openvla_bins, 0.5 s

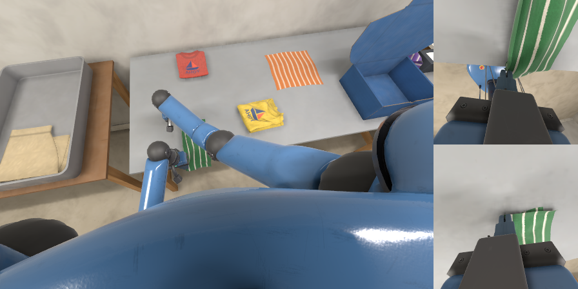R -184 -119 892, 12 24 96, 97 -23 -7, 2. L -144 98 802, 23 32 92, 95 -27 -15, 2. Base. Camera 1594, 0 -40 -92

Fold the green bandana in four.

126 129 129 128 129 127 10 126 129 129 126 128 128 10 128 128 128
